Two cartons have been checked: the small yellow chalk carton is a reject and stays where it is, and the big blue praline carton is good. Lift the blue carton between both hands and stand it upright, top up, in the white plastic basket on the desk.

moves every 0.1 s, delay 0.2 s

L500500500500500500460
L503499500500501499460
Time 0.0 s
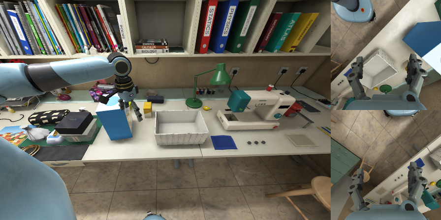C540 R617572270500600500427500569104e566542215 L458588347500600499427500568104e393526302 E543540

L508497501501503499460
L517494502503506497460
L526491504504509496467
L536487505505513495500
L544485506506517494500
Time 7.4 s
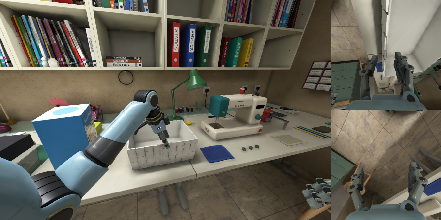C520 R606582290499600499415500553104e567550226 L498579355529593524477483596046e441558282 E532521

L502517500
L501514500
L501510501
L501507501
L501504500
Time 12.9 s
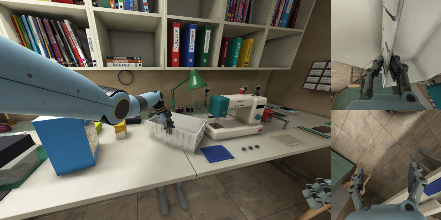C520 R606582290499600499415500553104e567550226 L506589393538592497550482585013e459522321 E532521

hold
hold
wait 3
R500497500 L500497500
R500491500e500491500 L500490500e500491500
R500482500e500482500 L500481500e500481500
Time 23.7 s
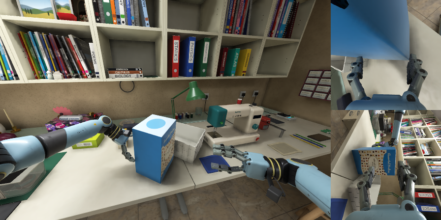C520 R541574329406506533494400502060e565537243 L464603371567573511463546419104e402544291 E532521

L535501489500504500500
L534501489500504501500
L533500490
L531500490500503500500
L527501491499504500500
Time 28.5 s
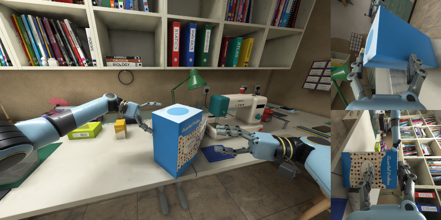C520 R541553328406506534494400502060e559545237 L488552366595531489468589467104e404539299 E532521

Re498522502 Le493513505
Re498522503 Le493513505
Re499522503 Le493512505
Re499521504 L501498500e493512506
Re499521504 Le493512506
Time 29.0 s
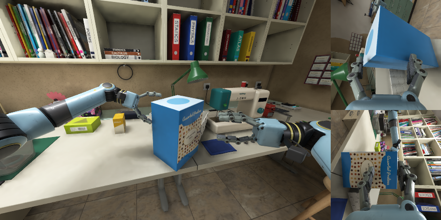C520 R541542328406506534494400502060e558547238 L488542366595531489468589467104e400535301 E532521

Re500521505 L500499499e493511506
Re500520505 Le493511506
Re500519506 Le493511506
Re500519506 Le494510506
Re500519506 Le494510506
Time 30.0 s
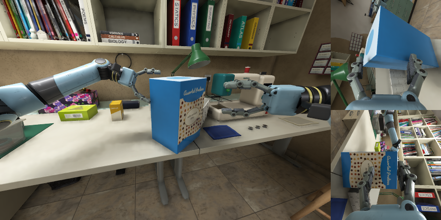C520 R540517327406506534494400502060e558543242 L488517365595530489468589467104e392521307 E532521

Re503517508 Le495508506
Re503517509 Le495508506
R500500500e503517509 Le496508506
Re503516509 Le496508506
R500500500e503516510 Le496508506
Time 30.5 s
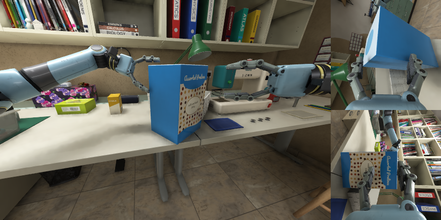C520 R539506326406506534494400502060e559541246 L487505364595531489468589467104e388513310 E532521

Re503515509 Le497507505
Re503512508 L501500500e497506504
Re502510507 Le498506503
Re502509506 Le499505504
Re502508505 L500501500e498504502
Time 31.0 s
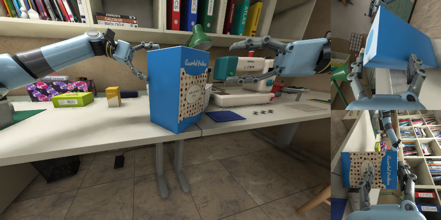C520 R539495326406506534494400502060e560538251 L487494364595530489468589467104e386506312 E532521

Re502507505 Le498503502
R500501499
Re501505503 Le499503502
hold
Re501504503 Le499502501
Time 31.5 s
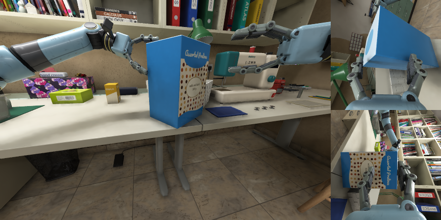C520 R539490325406506534494400502060e561537253 L487489363595530489468589467104e385503314 E532521

hold
hold
R500500500
hold
hold
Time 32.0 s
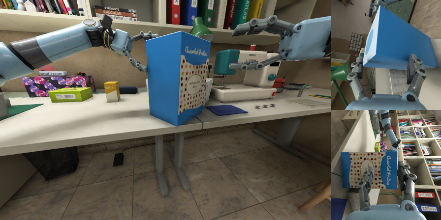C520 R539488325406506533494400502060e561536254 L487487363595530489468589467104e385501314 E532521

hold
E499497
E491480
E479454
L500500499 E469431
E468427
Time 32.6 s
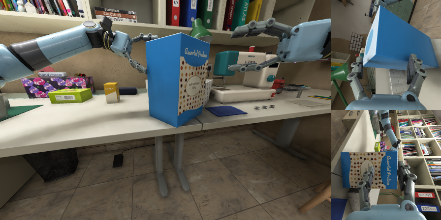C519 R538488326406506533494400501060e561537254 L485488363595530490468589467104e384502313 E531519

E476446
hold
hold
hold
hold
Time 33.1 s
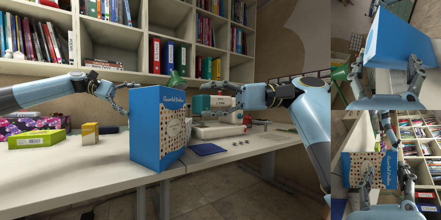C502 R524495331402506520494400501060e556544263 L467495361595530503473589463104e374509297 E523502

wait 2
R500500500 L497500501
R499501502500499500500 L494500504501501499500
R497502506501497501500 L492500508503503497500
R494504510501494503500 L493502511504505495500
R490506515501491505500 L495505515506508493500
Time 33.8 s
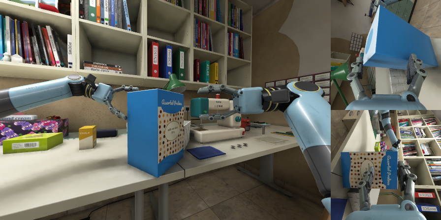C501 R523496331402506518494400501060e556544264 L465495361595530503474589463104e373509296 E523501

R487508521502489506500 L498507519508510492500
R484510525502488507500 L504511521509512492500
R484511526502487507500 L509513519509513493500
R486510523501488506500 L512512516508512494500
R488508519501490505500 L512510513507509495500
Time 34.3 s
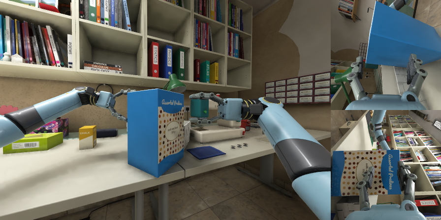C501 R519499339400498503502400498060e555536270 L463497369598519493480595476104e389522306 E523501

R492505512501494503500 L509506508505507497500
R495503507501497501500 L506504504503505499500
L504501501
L501500500501500500500
R500500500500500500500
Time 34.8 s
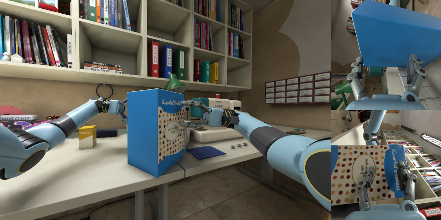C501 R512504349402488484513401497060e557520280 L468503376596511476486599491104e407526316 E523501

hold
hold
hold
hold
R500499499
hold
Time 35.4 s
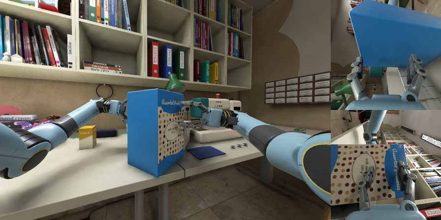C501 R512504350402488484513401497060e557519280 L468503376596512476486599492104e407526316 E523501

hold
hold
R499499500 L501500499500500500460
R498499500 L502499498500500500460
R497499501 L504499497500500500460
R495500502 L505499496500500500466
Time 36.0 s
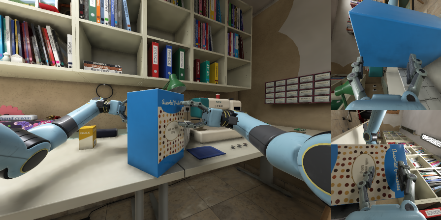C501 R512504350402488484513401497060e557519280 L469503376596512476486599492099e407526316 E523501

R494500503 L506500495
R493499503 L506499494
R494499503 L506499494
R495500503 L505499495
R495499502 L506500496
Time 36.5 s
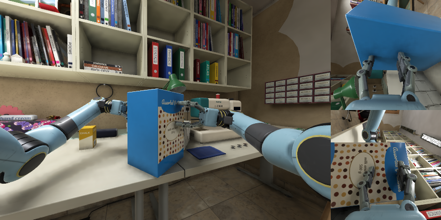C501 R509504351402488484513401497060e556516281 L471503374596512476486599492060e407527315 E523501

R494499502 L506500497500500500497
R494499501500500499497 L506500497500500500508
R494499501500500499508
hold
hold
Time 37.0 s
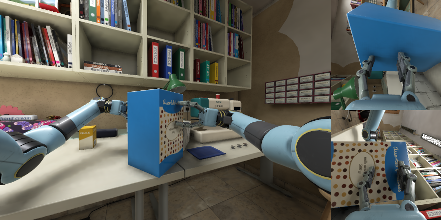C501 R509504352402488484513401497060e556514282 L471503373596511476486599492060e406528315 E523501

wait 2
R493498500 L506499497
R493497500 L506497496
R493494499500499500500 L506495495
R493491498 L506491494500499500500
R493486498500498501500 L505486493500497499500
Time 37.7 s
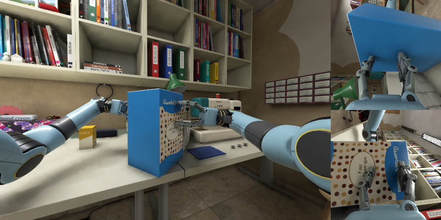C501 R509504352402489484512401497061e556514282 L471503373596512476485599492060e406528315 E523501

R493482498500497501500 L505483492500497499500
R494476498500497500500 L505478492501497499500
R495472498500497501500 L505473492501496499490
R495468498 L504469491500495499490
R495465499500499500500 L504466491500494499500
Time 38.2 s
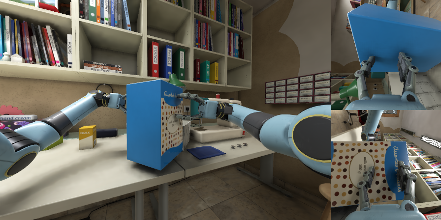C501 R509497351403489480512401498060e557510283 L471496371597513479485599491065e402526314 E523501

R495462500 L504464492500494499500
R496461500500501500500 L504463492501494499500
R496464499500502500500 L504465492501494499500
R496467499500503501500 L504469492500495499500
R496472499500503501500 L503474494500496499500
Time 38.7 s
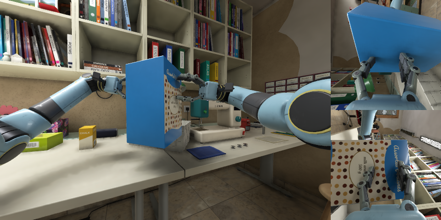C501 R509478351403491479509400499060e557501285 L471477367599513489486599490072e396520313 E523501

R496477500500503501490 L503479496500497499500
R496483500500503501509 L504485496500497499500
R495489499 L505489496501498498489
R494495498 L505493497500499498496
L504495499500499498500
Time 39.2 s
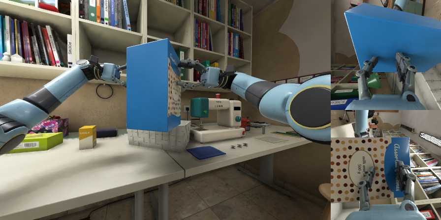C501 R510467352402491485509400499058e558500286 L470468365599513495486598489055e394515314 E523501

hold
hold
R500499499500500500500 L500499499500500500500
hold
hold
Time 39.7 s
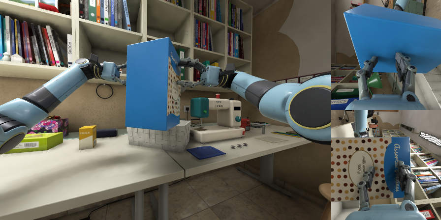C501 R510466351402491485509400499059e558500286 L470466365599513495487599489054e394514314 E523501

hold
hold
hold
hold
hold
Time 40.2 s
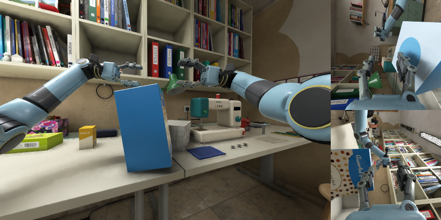C501 R510466351402491485509400499060e558500286 L471466365599513495487599489058e394514315 E523501

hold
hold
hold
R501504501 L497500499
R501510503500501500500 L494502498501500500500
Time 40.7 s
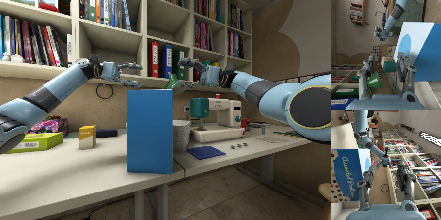C501 R510466351402491485509400499060e558500286 L471466365599513495487599489058e394514314 E523501

R501518505500503499500 L490506498
R502525508501504498500 L487512498501499499500
R502532510501505497500 L485519499502499498500
R501536511501505497500 L486526500502499498500
R501537512500505496500 L489534502501498497500
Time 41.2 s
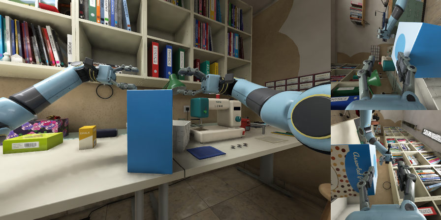C501 R511476355401493489507400498060e558503285 L466470365599512496488599491058e388513310 E523501

R501536512500505496500 L493539503500497496500
R500534511499505496500 L496541503500496496500
R500532511498505497500 L499541502499495496500
R499526509498504498500 L501537500500495497500
R497521507499503499500 L504532499500495499500
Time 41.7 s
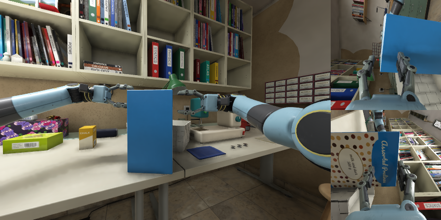C501 R511495361400499498501400498060e558508284 L461490366600505502496600491058e375512297 E523501

R495514505500503500500 L506523498500495501500
R493509503 L508515497501496501500
R492504501 L509508497
R491501501 L509503499
R492499500 L508500500
